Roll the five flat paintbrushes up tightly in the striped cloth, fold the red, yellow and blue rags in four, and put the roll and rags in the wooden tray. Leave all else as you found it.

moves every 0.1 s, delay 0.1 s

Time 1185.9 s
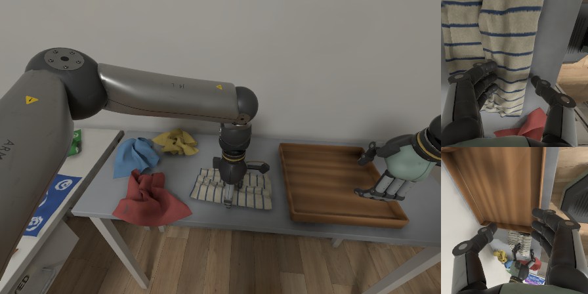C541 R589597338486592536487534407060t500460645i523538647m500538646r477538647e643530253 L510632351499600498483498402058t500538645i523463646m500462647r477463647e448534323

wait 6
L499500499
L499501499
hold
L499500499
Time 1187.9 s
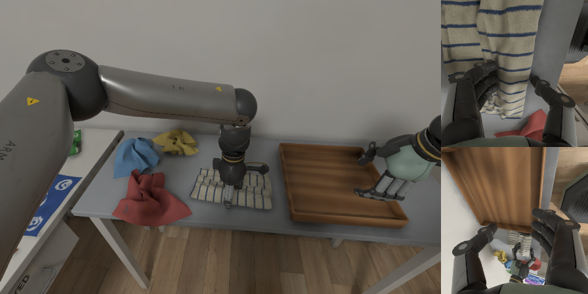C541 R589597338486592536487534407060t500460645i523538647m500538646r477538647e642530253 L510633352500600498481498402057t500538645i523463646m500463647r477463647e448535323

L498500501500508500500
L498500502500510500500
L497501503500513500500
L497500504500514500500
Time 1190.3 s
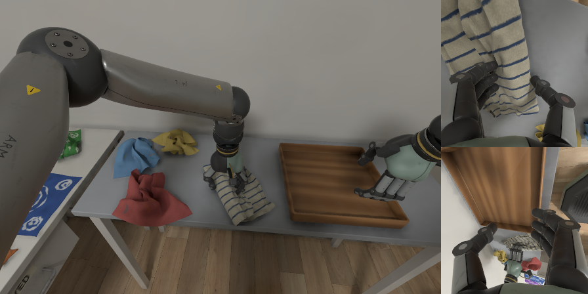C541 R589597339486592536487534407060t500460645i523538647m500538646r477538647e643530253 L506633360499600500400499493057t500538645i523464647m500463647r477464647e451527321

L499500499500516500500
L499500499500515500500
L499500499500515500500
L500501498500516500500i500501499
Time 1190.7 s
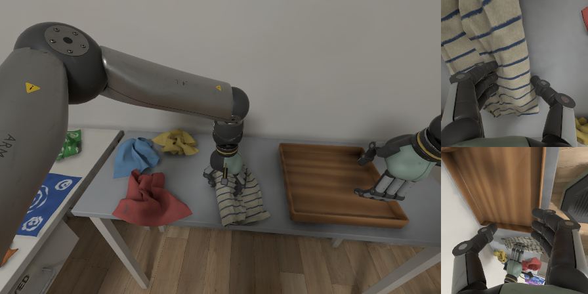C541 R589597338486592536487534407060t500460645i523538647m500538646r477538647e643530253 L506633360499600500401499516057t500538645i523464647m500463647r477464647e451526321

L500500498500516500500
L499500498501515501500m500501500
L500500498501515501500r500499500
L500500497500516500500i500500501
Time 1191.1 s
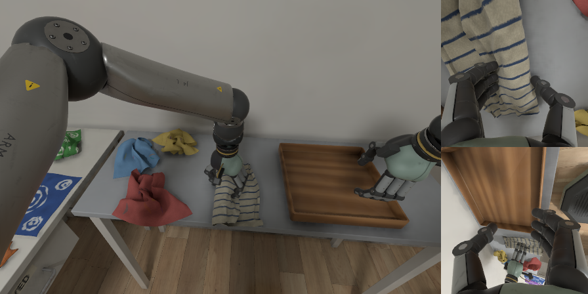C541 R589597338486592536487534407060t500460645i523538647m500538646r477538647e643530253 L506633360499600501408498539056t500538645i523464646m500464646r477464646e452524320

L500500497500516500500
L500500498500515500500m500499500
L500501497500515500500i500499500
L500500497500515500500
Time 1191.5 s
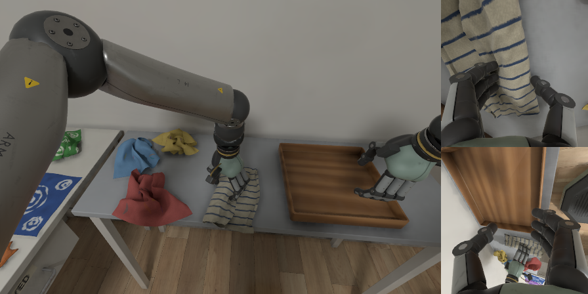C541 R589597339486592536487534407060t500460645i523538647m500538646r477538647e643530253 L507633359499600501419499559056t500538645i523464647m500464646r477464646e453523319

L501500496500515500500
L501500496500516500500
L501500495501516500500
L501500495501515500500r500499501
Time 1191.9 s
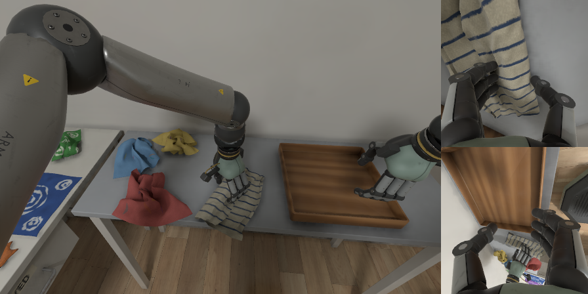C541 R589597338486592536487534407060t500460645i523538647m500538646r477538647e643530253 L508633358500600501436499576056t500538645i523463646m500464646r477464646e454521319

L501501495500515500500
L501501496500515500500m500499501r500499501
L501500495500515500500
L501500495500515501500r500498500
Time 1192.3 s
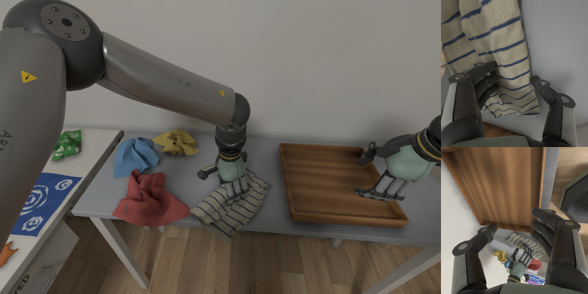C541 R589597339486592536487534407060t500460645i523538647m500538646r477538647e643530253 L509633356500600502455499589056t500538645i523463646m500464647r477464647e455520318

L501501495501516501500r500498500
L502501495501515500500
L502500494500515500500m500499500
L502500494500516500500r500498500
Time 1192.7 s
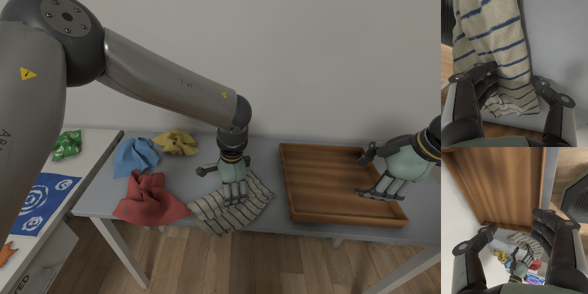C541 R589597339486592536487534407060t500460645i523538647m500538646r477538647e642530253 L510633354501600502476498597056t500538645i523463646m500464647r477464647e456518317

L502500494500516500500r500498500
L501500495500514500500
L501500496501510500500
L501500496501508500500
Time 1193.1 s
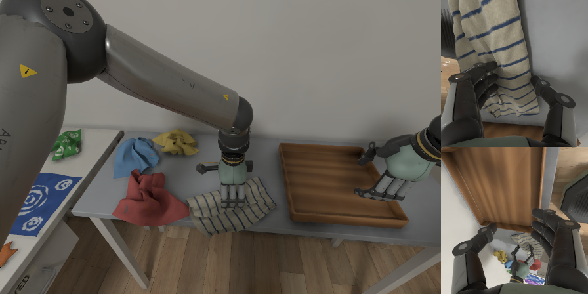C541 R589597339486592536487534407060t500460645i523538647m500538646r477538647e642530253 L511633352501600502498498600056t500538645i523463646m500464647r477463647e457516316

L500500496500508500500i500501500
L500500497500506500500
hold
Lr500499500
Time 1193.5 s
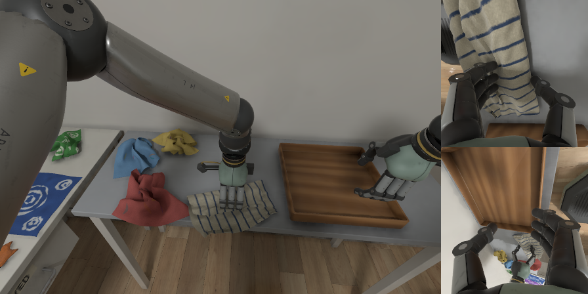C541 R589597339486592536487534407060t500460645i523538647m500538646r477538647e642530253 L512633351501600502508498600056t500538645i523463646m500464647r477463647e458515315

hold
Lm500498500
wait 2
L500500499500502500500m500499500
L500500498500505500500
L501500497500506500500
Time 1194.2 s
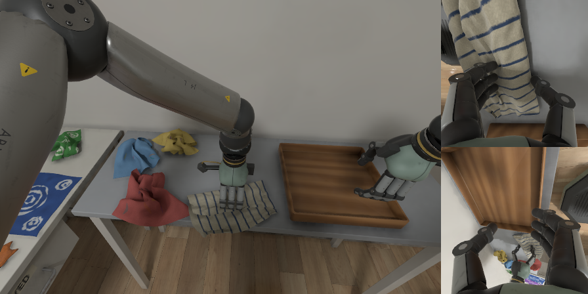C541 R589597339486592536487534407060t500460645i523538647m500538646r477538647e643530253 L512633351501600502510498599057t500538645i523463646m500463647r477463647e458515315

L501501497501507500500
L501500497501507499500
L500500497500507499500
L500500497500507500500
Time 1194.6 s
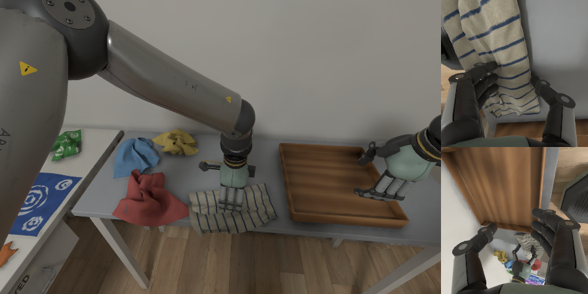C541 R589597339486592536487534407060t500460645i523538647m500538646r477538647e642530253 L513633350502600502520498598057t500538645i523463646m500463646r477463646e459515315

L501500497500507500500
L501500497501507500500
L500500497501507500500m500499500r500500501
L500500497500507500500m500500501
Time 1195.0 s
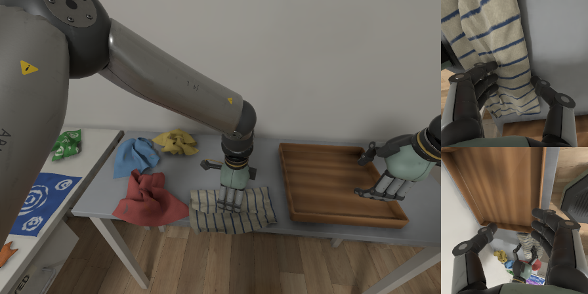C541 R589597339486592536487534407060t500460645i523538647m500538646r477538647e642530253 L514633349501600502531498595057t500538645i523463646m500463646r477463646e460514314

L501500497500507500500i500500501
L501500497500507500500
L501501496500507500500r500498500
L500501497501505500500i500501500m500500499
